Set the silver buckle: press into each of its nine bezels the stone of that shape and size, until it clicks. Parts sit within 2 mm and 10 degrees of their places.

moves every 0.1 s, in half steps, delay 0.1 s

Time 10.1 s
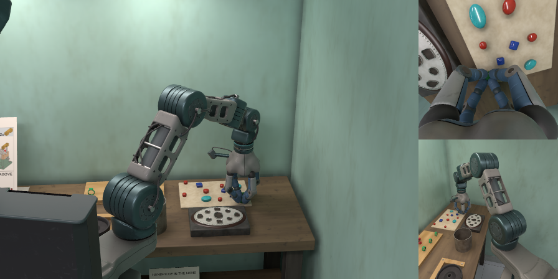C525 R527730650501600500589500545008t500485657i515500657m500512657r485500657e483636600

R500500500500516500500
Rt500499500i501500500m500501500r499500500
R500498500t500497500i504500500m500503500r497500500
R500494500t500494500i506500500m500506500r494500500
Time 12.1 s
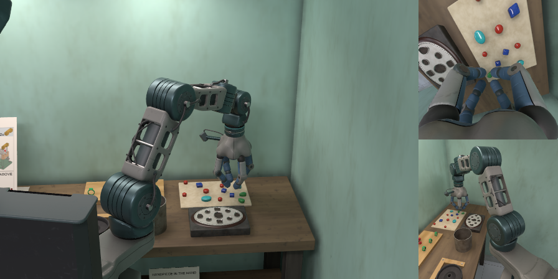C525 R519717651500600500590500543019t500481657i520500656m500519657r480500657e477630597

R455502505499488502500t500501500i499500500m500499500
R469502504m500499500r501500500
R486500500r501500500
R496500500m500499500r501500500
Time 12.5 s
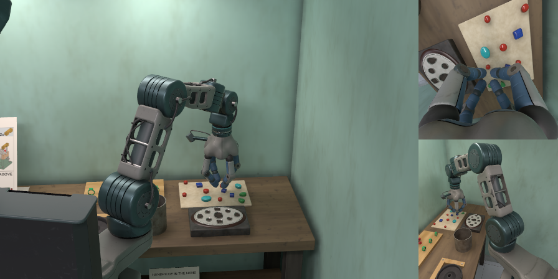C525 R510717652500600500587500550017t500482657i519500656m500518656r481500656e471628596

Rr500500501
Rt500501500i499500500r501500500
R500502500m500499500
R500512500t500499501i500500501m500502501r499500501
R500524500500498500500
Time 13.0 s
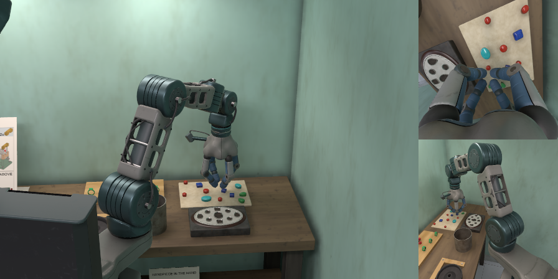C525 R510718652500600500587500549016t500483657i518500656m500517656r482500657e471628596

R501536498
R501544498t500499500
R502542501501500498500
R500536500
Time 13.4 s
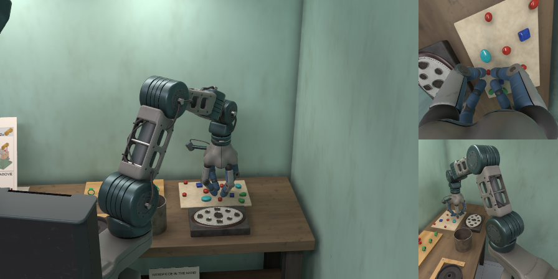C525 R510726651499600500586500550019t500481658i519500657m500519657r481500658e472629598

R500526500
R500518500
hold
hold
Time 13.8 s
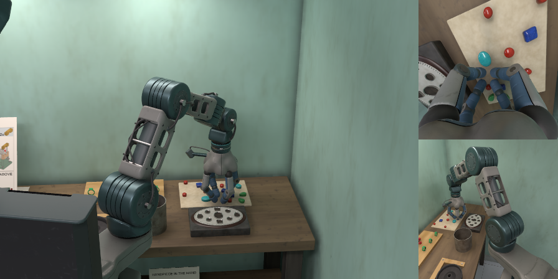C525 R510731652500600500586500550019t500481657i519500657m500519657r481500658e474631600

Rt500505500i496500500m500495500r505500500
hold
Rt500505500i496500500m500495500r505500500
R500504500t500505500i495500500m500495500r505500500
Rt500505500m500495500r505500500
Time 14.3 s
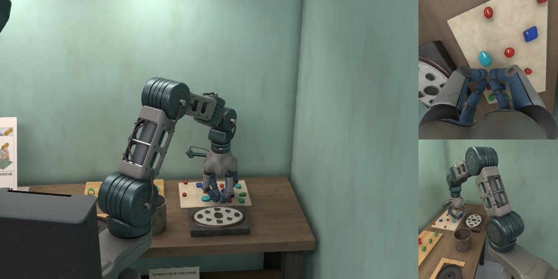C525 R510731651500600500586500550010t500485658i515500657m500515657r484500658e474631600

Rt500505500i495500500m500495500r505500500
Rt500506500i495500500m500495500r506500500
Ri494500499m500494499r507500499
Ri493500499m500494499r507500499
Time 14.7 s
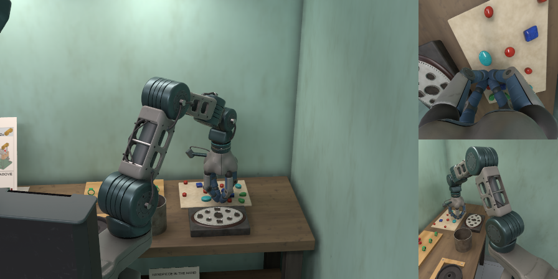C525 R511730651500600500587500550002t500490659i512500659m500511659r488500659e473631600

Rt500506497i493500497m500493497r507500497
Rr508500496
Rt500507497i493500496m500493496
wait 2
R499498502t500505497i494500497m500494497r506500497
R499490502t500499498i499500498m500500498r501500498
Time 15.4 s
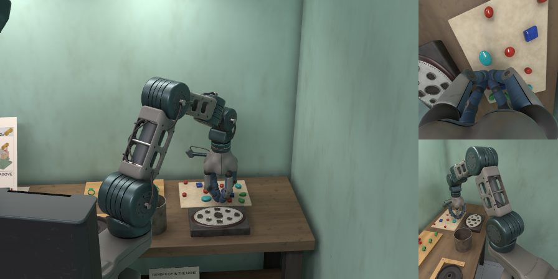C525 R511730651500600500586500550001t500491659i512500659m500510659r488500659e473631600

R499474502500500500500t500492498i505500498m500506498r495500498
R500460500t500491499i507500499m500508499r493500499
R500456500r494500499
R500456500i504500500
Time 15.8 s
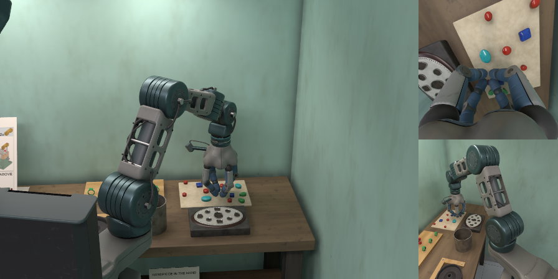C525 R510724652500600500586500550014t500483658i516500658m500516657r483500658e472629598

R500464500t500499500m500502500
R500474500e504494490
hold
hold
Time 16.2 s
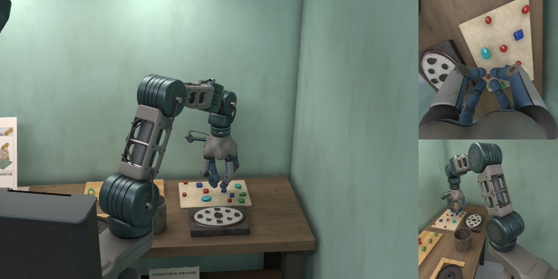C525 R510717652500600500586500550019t500481658i519500657m500519658r481500657e471627596

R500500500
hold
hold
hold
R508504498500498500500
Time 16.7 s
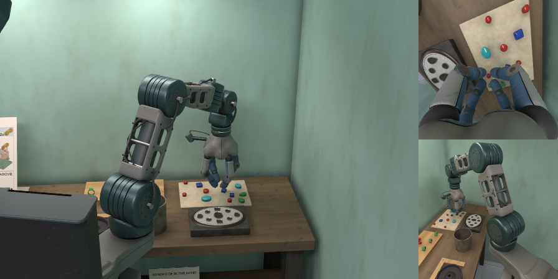C525 R510717651500600500586500550019t500481658i519500657m500519658r481500657e472627596

R517506496500494500500
R524506496500490500500
R524506496500488500500
R522508495500488500500
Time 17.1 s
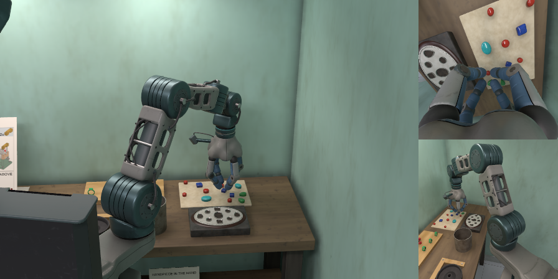C525 R514718651500600500584500555019t500481658i519500657m500519658r481500657e474628596

R520508494500492500500
R514504497
hold
hold
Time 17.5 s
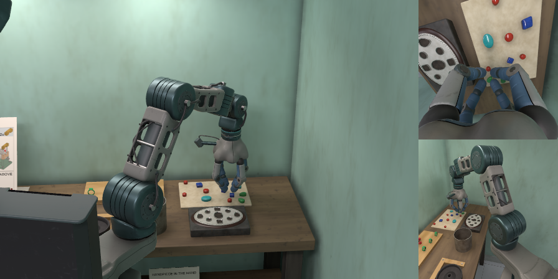C525 R518720650500600500581500559019t500481658i519500657m500519658r481500657e477629596

hold
R500510500
R500520500
R500530500
R500534500
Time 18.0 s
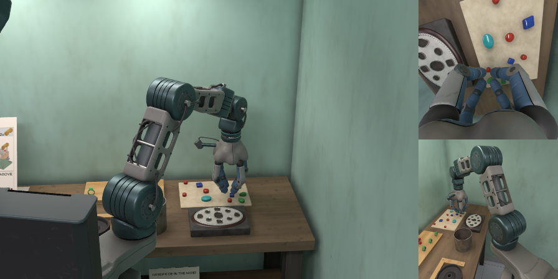C525 R518722650500600500581500559019t500481658i519500657m500519658r481500657e477630597

R498534499
R499528497
R500522500
R500516500
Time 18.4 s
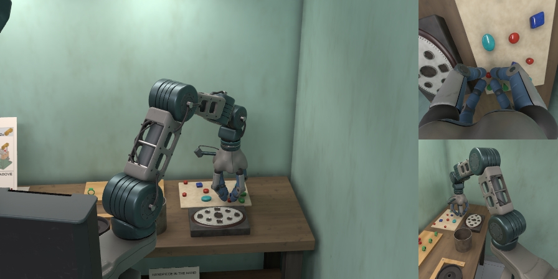C525 R517729650500600500581500559019t500481658i519500657m500519658r481500657e478631598

R500508500
hold
hold
R500498500t500505500i495500500m500495500r505500500
R500496500
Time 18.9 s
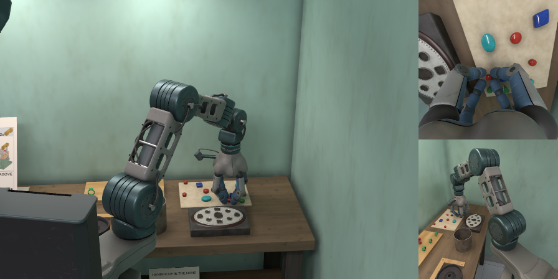C525 R518731650500600500581500559018t500481658i519500657m500519658r481500657e479632599

Rt500505500i495500500m500495500r505500500
Rt500505500i495500500m500495500r505500500
Rt500505500i495500500m500495500r505500500
Rt500500499i499500500m500499500r503500500
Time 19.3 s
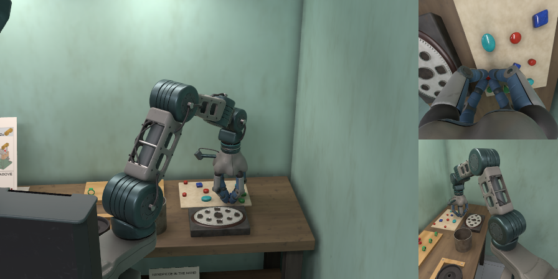C525 R518730650500600500581500559008t500487658i513500658m500514658r487500658e479632599

Rt500502498i497500498m500496497r503500498
hold
R498502499
R491502499
